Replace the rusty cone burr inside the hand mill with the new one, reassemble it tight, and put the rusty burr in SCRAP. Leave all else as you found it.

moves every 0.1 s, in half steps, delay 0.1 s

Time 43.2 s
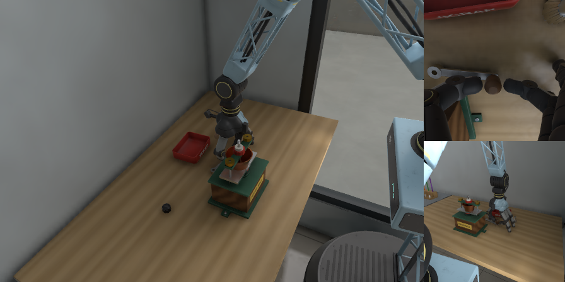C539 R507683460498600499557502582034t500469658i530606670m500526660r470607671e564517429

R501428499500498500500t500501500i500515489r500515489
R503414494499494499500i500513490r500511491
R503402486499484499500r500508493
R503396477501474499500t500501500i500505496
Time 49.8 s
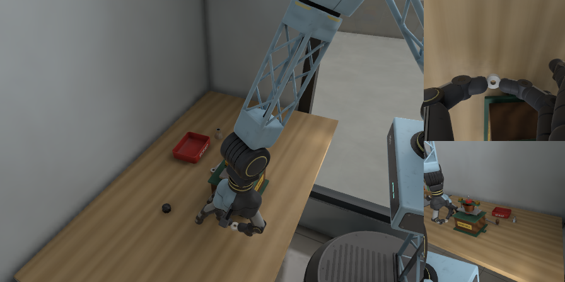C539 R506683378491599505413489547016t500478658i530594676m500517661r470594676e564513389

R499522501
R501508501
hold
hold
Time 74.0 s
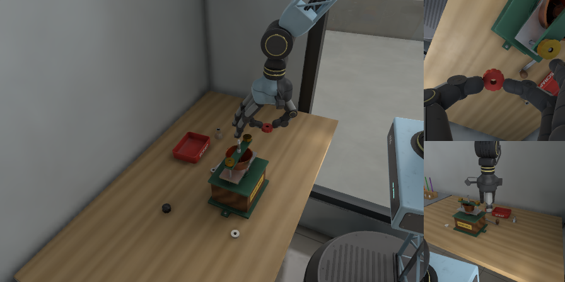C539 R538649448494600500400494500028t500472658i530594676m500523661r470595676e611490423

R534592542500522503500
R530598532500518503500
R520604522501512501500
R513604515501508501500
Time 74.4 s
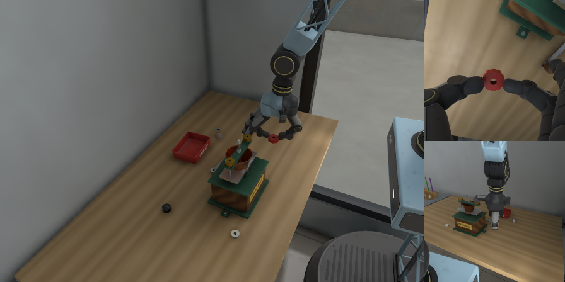C539 R544668455493600500401493513028t500472658i530594676m500523661r470595676e599497434

R507594507
R504578504
R501554499
R500532500
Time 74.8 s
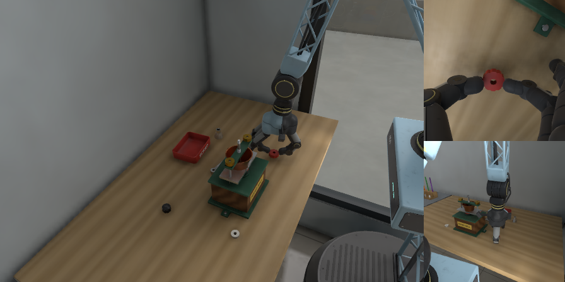C539 R545685456493600501401493515028t500472658i530594676m500523661r470595676e585506442

R500512500
hold
R500500500
hold
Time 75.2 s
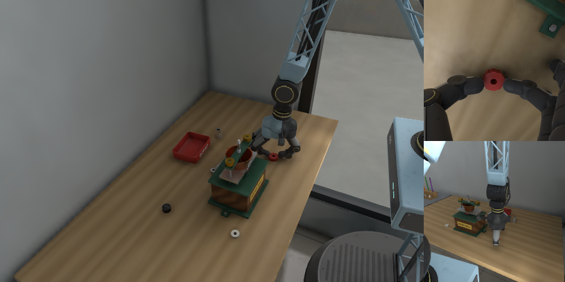C539 R545686456492600501401492515028t500472658i530594676m500523661r470595676e584507442

hold
Rt500502499m500495498
Rt500500499m500499500
Rt500499500m500501500
Rt500499500
Rt500498500m500502500
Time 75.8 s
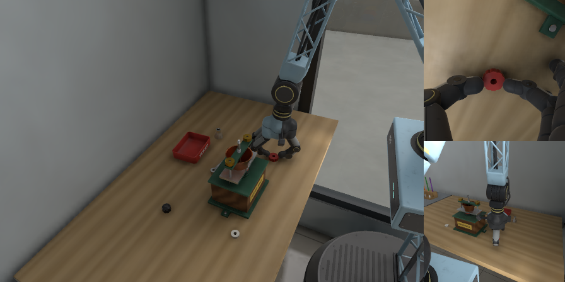C539 R545686456492600501401492515028t500472658i530594676m500523661r470595676e583507442

Rt500496500i500512494m500505500r500512493
Rt500497500i500520489r500517491
R500496500t500499500m500503499r500517490
R500474500500502500500i500517488r500516489
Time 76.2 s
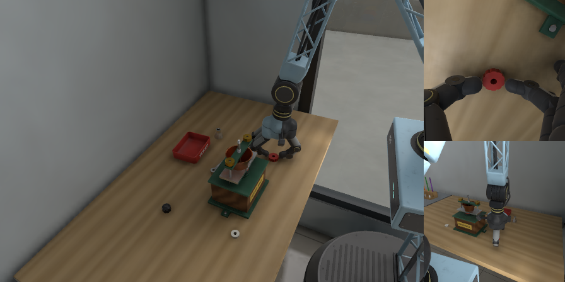C539 R545686456492600501401492515035t500469658i530608669m500528661r470608670e584507442

R497448497500506500500i500513491r500513490
R491420492499516499500r500510492
R484408485499526499500i500505496r500506495
R477416478496534499500e556460446
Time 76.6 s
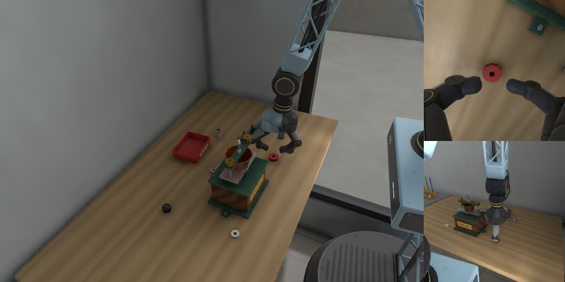C539 R544675455493600501403493522036t500469658i530623658m500528660r470622659e594499434

R477432475496538499500e540472453
R476448476497540497500r500501499e524482459
R473456476497538497500e514486460
R474462475497538497500e508490466
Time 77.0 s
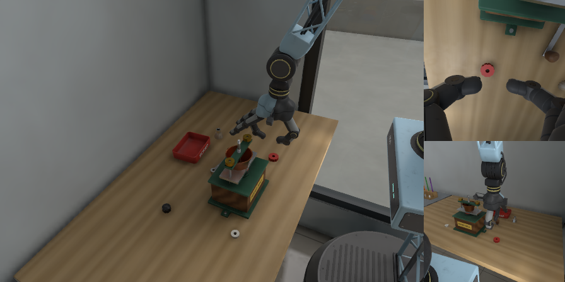C539 R539661450494600501412494547036t500469658i530624657m500528660r470624657e601494425

R474466478496540499500
R476466476496540499500
R477468475497540497500
R476466476499538499500
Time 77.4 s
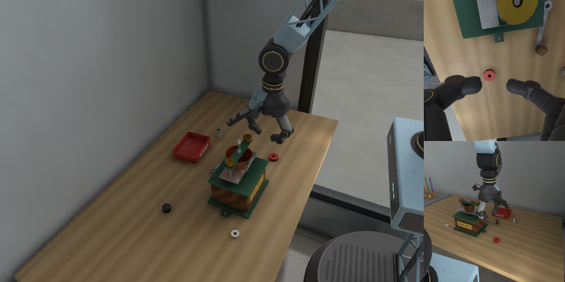C539 R534653445496600500431497572036t500469658i530624657m500528660r470625657e602492419

R476466476499538499500
R477466478499538499500
R476466476499540499500
R474466475499540499500
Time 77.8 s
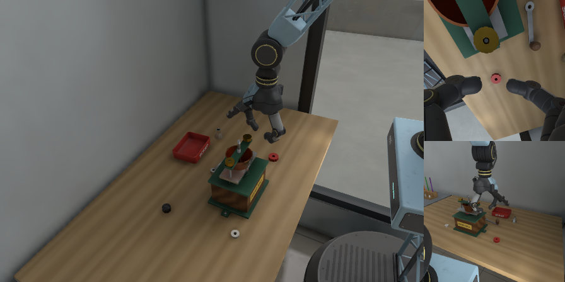C539 R529647441497600501450498586036t500469658i530624657m500528660r470625657e604491414

R474466475499538499500
R476466476497538497500
R476468476497540497500
R476468476499540499500
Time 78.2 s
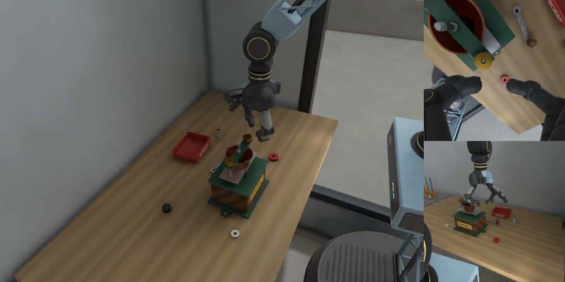C539 R525640436498600500476500597036t500469658i530624657m500528660r470625657e605490410

R477474478500538497500
R479492479500534497500
R481516482499528499500
R489532489500516500500
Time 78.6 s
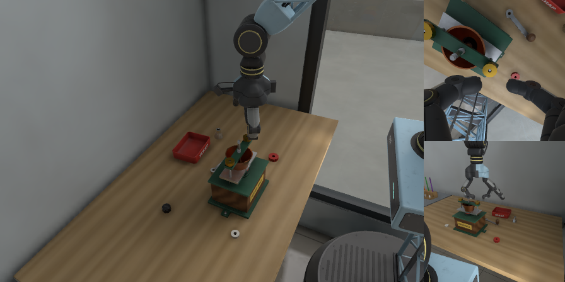C539 R520637431500600500502500600036t500469658i530624657m500528660r470625657e602491408

R496532496500506500500
R500520500
hold
hold
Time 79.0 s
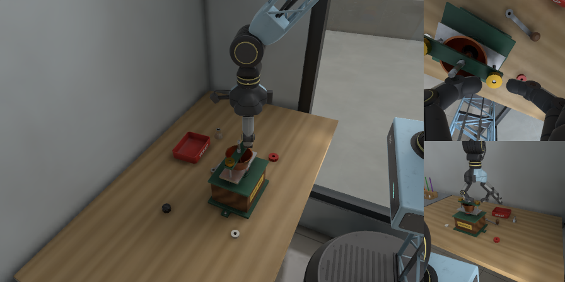C539 R519642430500600500506500600036t500469658i530624657m500528660r470625657e599492408

hold
hold
Rt500502500m500498500
Rt500505500m500495500
hold
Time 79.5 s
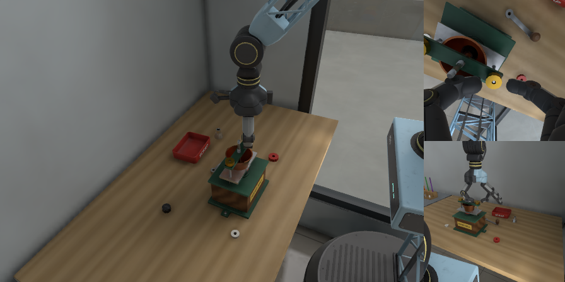C539 R519642430500600500506500600034t500470658i530624657m500527660r470625657e599492408

Rt500504500m500495500
Rt500503500m500495500
R501500501500498500500t500503500m500495500
Rt500503500m500495500
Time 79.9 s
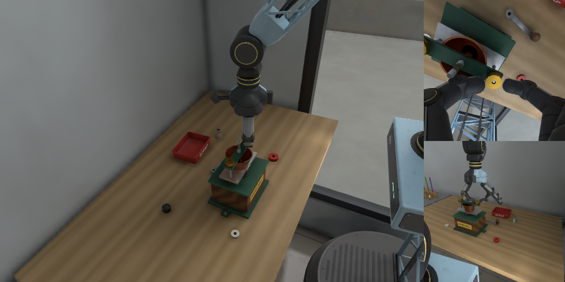C539 R519642430500600500506500600023t500475658i530624657m500521660r470625657e599492408

R500500500500498500500t500504500m500495500
R500500500500498500500t500504500m500495500
Rt500504500m500499500
R500500500500498500500t500501498m500497498
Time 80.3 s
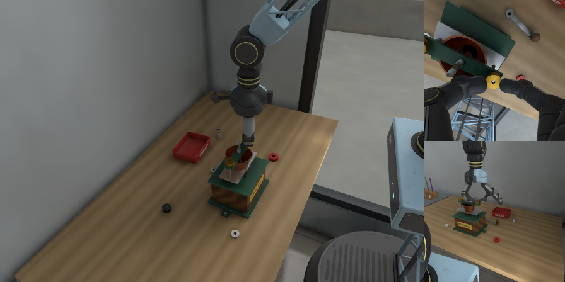C539 R519642430500600500505500600017t500477659i530624657m500517661r470625657e599492408

R500500500500492500500t500502498i500496503m500495497r500496504
R499500501500462500500t500503498i500494505m500493497r500493506
R499500499500428500500t500504498i500493506m500493497r500493506
R499500499500408500500i500494505m500492497
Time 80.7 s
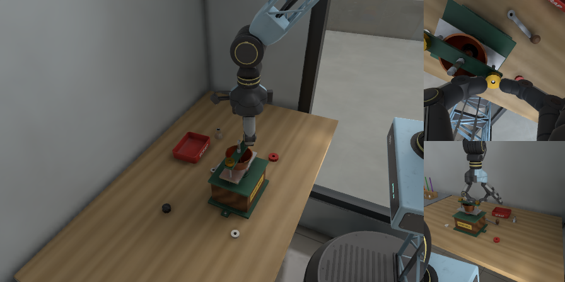C539 R519642430500600500488500599017t500477658i530620661m500517660r470620661e599492410

R499500499500404500500t500505497i500492506m500491496r500495504
R499500499500406500500r500495504
R499500499500406500500t500506497i500494504m500490495r500495504
R499500499500406500500i500494504m500489495
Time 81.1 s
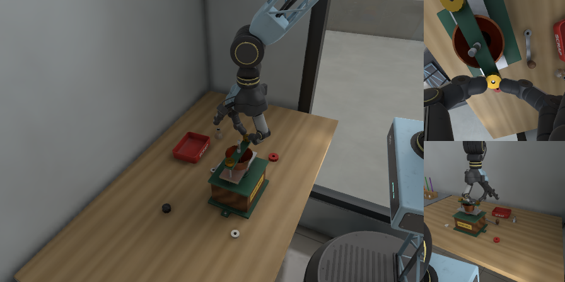C539 R519642430500600500430500571017t500478658i530612667m500517660r470614666e600492413

R500500497500406500500
R500500497500406500500t500507496i500494503m500487494
R500500497500406500500
R501500499500406500500t500508496i500495503m500486493
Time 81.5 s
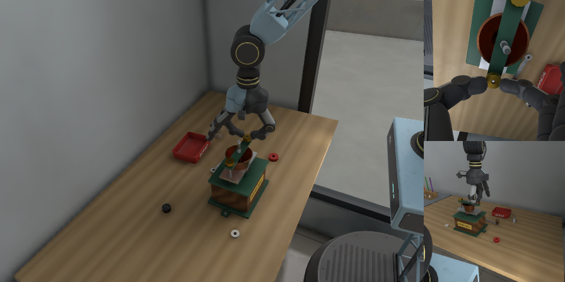C539 R518642430500600500400500504016t500478658i530604671m500517660r470612667e601493416

R501500499500408500500t500509495i500496502m500485492r500499501
R501500499500432500500i500495503r500498501
R501500499500468500500t500510495i500495502m500484491r500497502
Ri500495502
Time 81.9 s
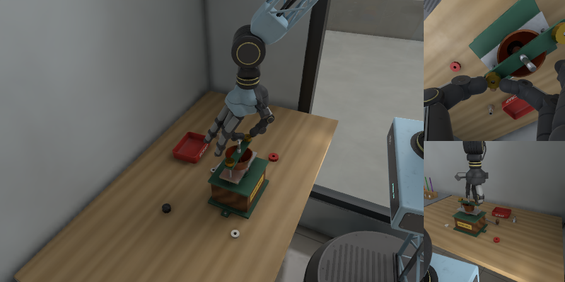C539 R518642430500600500409500459016t500478658i530600674m500517660r470609669e601493419

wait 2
Rt500506497m500489495r500501499
R501502499500500500500t500502499m500497499r500501500
Rt500499500i500501500m500501500
R501502499500508500500r500502499
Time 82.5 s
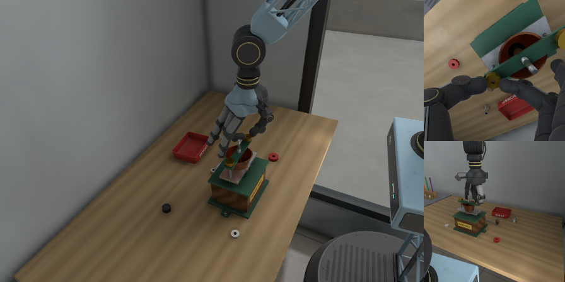C539 R518642430500600500409500458017t500478658i530596675m500517660r470605672e601493419

R501502499500536500500t500498500m500502500
R501500501500566500500t500498500r500499501
R499500501500586500500t500495500m500505500r500499500
R499500501500590500500t500493500i500511494m500509500r500507495
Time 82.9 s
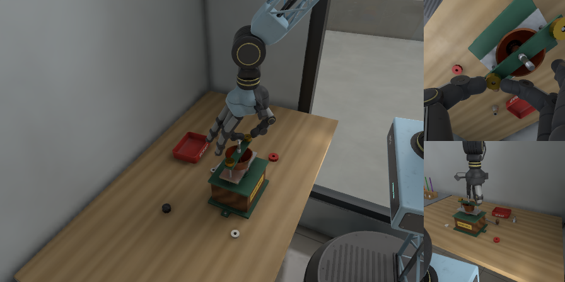C539 R519642430500600500401500487020t500476658i530597675m500519660r470607671e601493417

R500500500500588500500t500491500i500518489m500512500r500512491
R500498500500582500500t500490500i500519488m500511500r500512492
R501498501500554500500t500489505i500516489m500511503r500514489
R501498501t500488510i500510493m500510508
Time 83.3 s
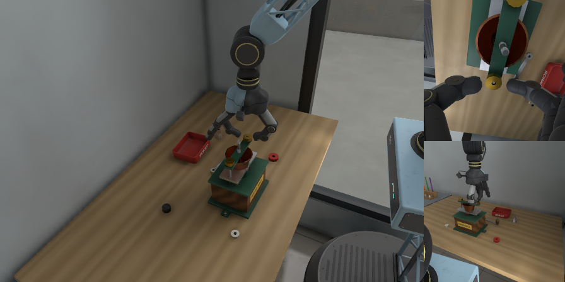C539 R519642430500600500411500545042t500466658i530615664m500532661r470614666e600492414

R501498501t500491510i500507495m500508509
R500496500t500496506i500503497m500505507r500504496
hold
R500496500t500501500i500503497
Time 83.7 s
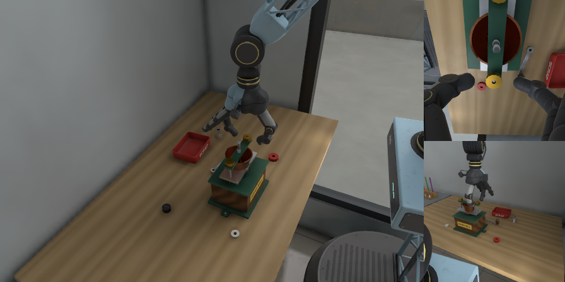C539 R519641430500600500412500548062t500456669i530621660m500542671r470623658e600492413

hold
hold
Rt500500499
Ri500504496
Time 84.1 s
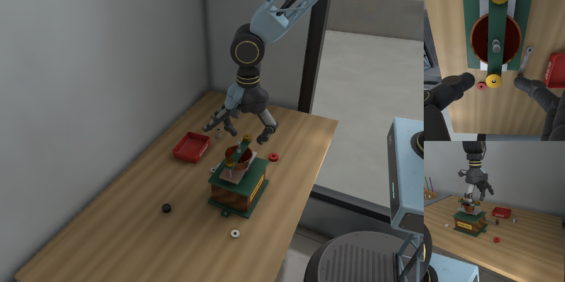C539 R519641430500600500412500548062t500457668i530622659m500542671r470624657e601492413

hold
R493500516
R481500540
R471500553
R468502547
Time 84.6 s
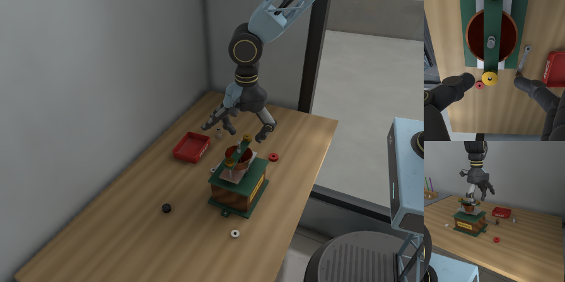C539 R516641435500600500412500548062t500457668i530622659m500542671r470624657e598493416

R466500529
R461500515
R459500499
R462500482t500503500
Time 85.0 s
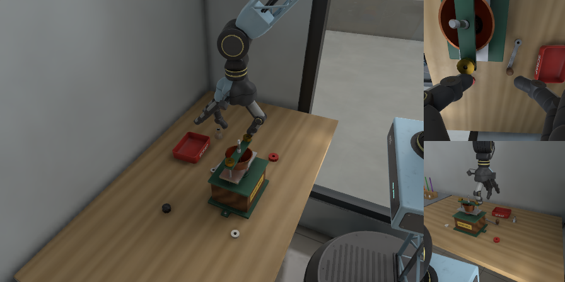C539 R510641441500600500412500547064t500455668i530622659m500542671r470624657e593496419

R471500466t500502500
R485500458
R500502458t500497501
R514502460t500495502
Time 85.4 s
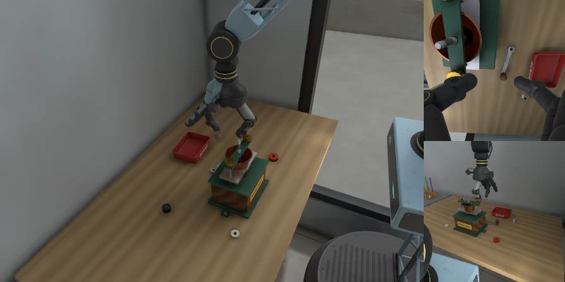C539 R504641435501600500412500547057t500461667i530622659m500542671r470624657e591497417

R526502467t500493502
R539502480t500491503
R544502498t500490503
R541502518t500490502
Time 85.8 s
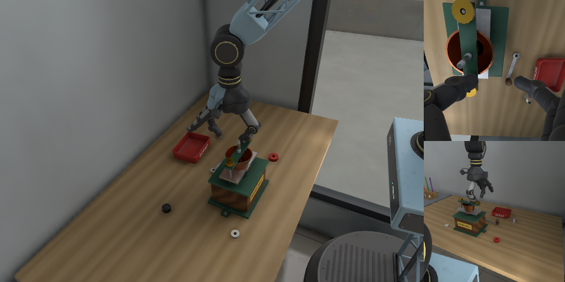C539 R509641430500600500412500548059t500460668i530622659m500542671r470624657e595494414

R530502532t500493501
R516502538
R502500538t500500499
R489500537t500504499
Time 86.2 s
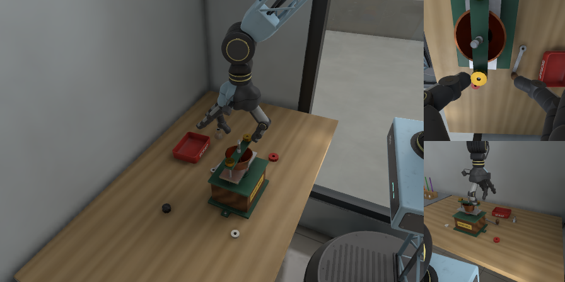C539 R514641436500600500412500548068t500450670i530622659m500542671r470624657e597494416

R476500527t500506499
R466500515t500507499
R463500498t500507499
R463500481t500507499
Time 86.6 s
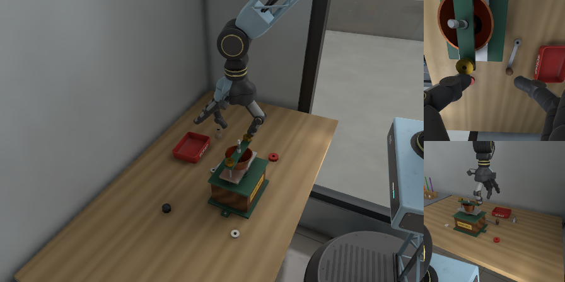C539 R509641441500600500412500547065t500453669i530622659m500542671r470624657e593496418

R471500466t500505499
R483500455
R499502455t500498500
R514502460t500496501
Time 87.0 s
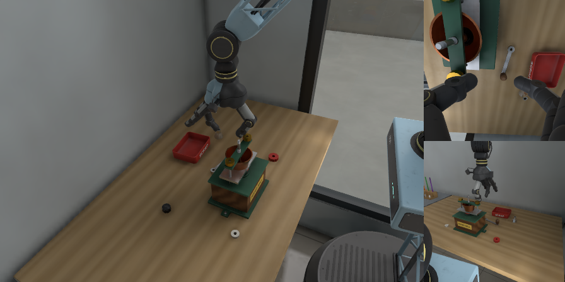C539 R505641434500600500412500547056t500462667i530622659m500542671r470624657e591497416

R528502469t500494502
R539502483t500493502
R544502501t500491503
R541502518t500490503
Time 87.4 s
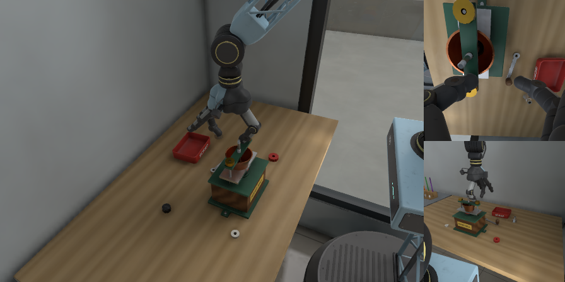C539 R509641430500600500412500548057t500461667i530622659m500542671r470624657e595494414

R529502534t500492502
R517502539
R502500538
R489500537500500500500t500502499
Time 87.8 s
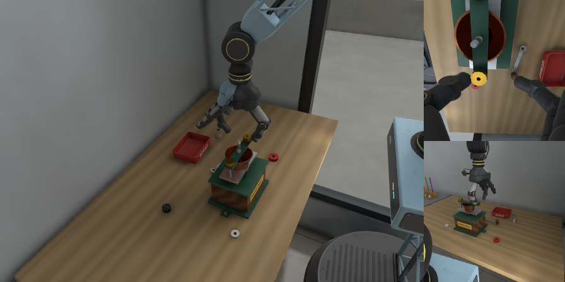C539 R514641436500600500412500548068t500451670i530622659m500542671r470624657e597494416

R475500529t500503499
R466500515t500505499
R462500496t500506499
R464500479t500507499
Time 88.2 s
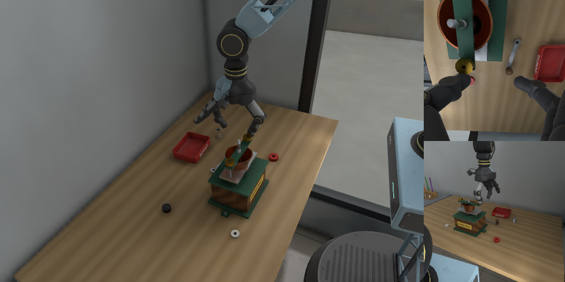C539 R510641441500600500412500548067t500451669i530622659m500542671r470624657e593496418

R470500465t500507499e487506499
R478500448t500506499
R498500451
R515502459t500497500
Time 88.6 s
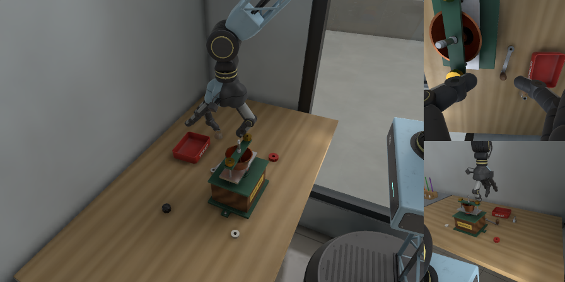C539 R504640435500600500412500547057t500462667i530622659m500542671r470624657e591497417

R528502471t500495501
R538502484t500493502
R544500501t500491503
R543502519t500490503
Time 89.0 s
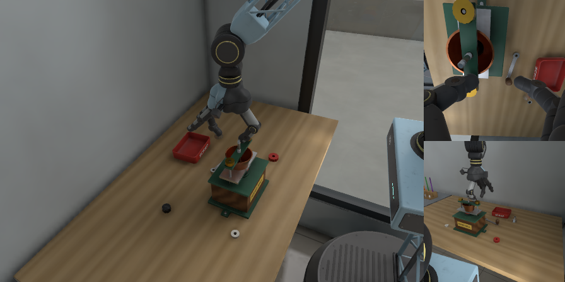C539 R509640430500600500412500548056t500462667i530622659m500542671r470624657e595494415

R531504534t500491502
R516504541
R502502538t500500499
R488500535t500503499
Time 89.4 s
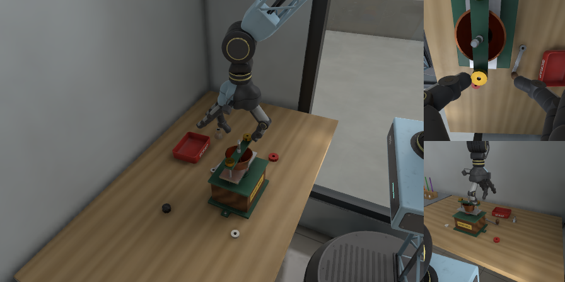C539 R514641437500600500412500548068t500451669i530622659m500542671r470624657e597494417

R475500526t500505499
R465500513t500506499
R462500496t500507499
R463500478
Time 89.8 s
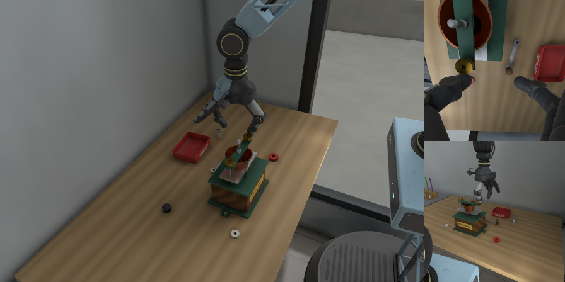C539 R510640441500600500412500548065t500453668i530622659m500542671r470624657e593496419

R471500464t500505499
R487500456
R494496466
R494486477t500497502
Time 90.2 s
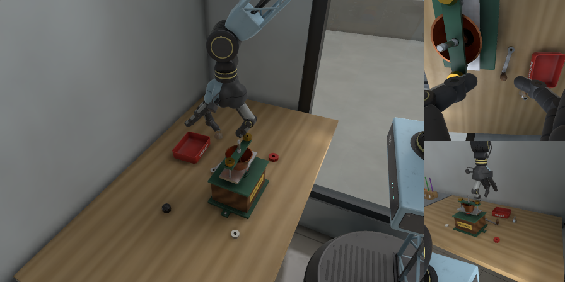C539 R505640435500600500412500548057t500462667i530622659m500542671r470624657e591497417

R498482482t500496502
R511488477t500496501
R525496474
R535500481
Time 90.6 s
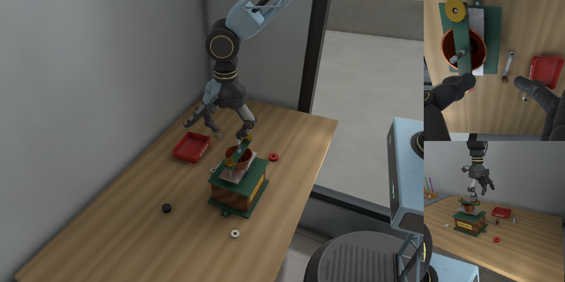C539 R505638431500600500412500548061t500457668i530622659m500542671r470624657e594495415

R551506494
R567516506
R561518509
R535510507
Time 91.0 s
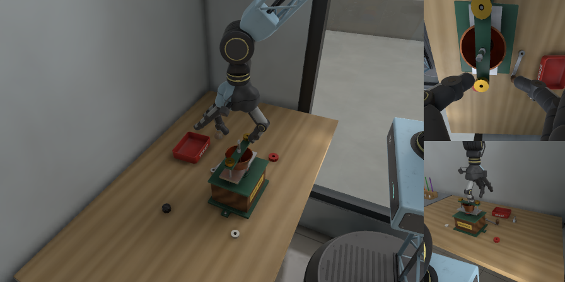C539 R518640430500600500412500548062t500456668i530622659m500542671r470624657e601492414

hold
hold
hold
R500502500t500502497i500503497m500498497
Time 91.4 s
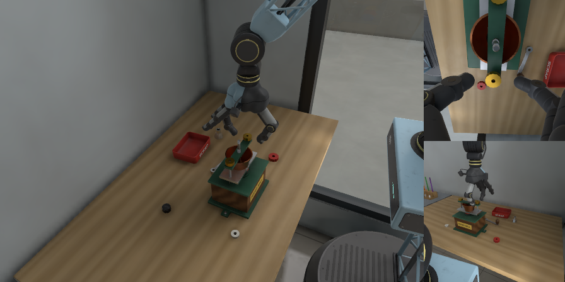C539 R519640430500600500412500548062t500456668i530622659m500542671r470624657e601492413

Rt500506492m500495493
R500502500m500495492
R500502500i500503497m500496492
Rt500501497m500496495
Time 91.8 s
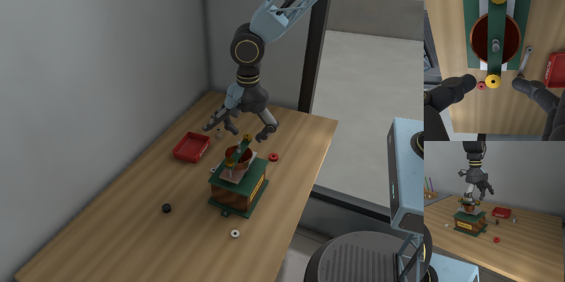C539 R519641430500600500412500548050t500462661i530621660m500536662r470624657e601492414

R500502500m500495498
R500502500t500501498m500495499
Rt500502499m500495500
Rt500503500m500495500
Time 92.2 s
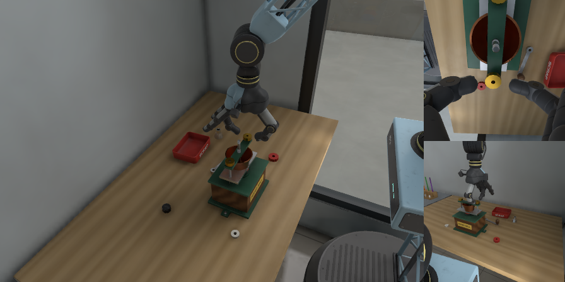C539 R519641430500600500412500548044t500463658i530621661m500531660r470624657e601492414

R500500500500506500500t500504500m500495500
R501500501500536500500m500495500
R501500501500572500500t500503500m500495500
R501500501500592500500t500506500m500495500
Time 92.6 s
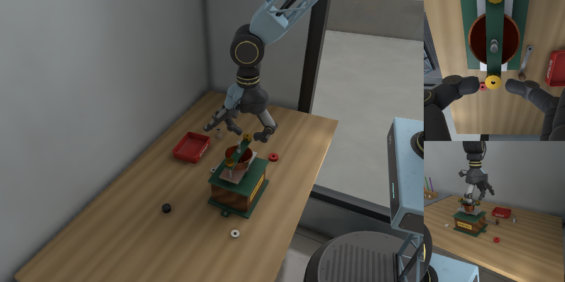C539 R519641430500600500421500561035t500467658i530621661m500525660r470624657e600492412

R500500500500596500500m500495500
R500500500500596500500t500505500m500495500
R503500500500594500500t500504500m500495500
R503500500500586500500t500504500m500495500
